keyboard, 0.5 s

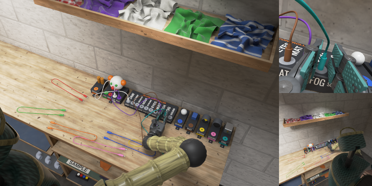R 155 1333 1004, 44 -1 90, 90 0 -44, 21. Camera 2249, 0 75 66, 100 0 0

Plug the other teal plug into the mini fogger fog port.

> a18 r30 s50 k11 q13 j1
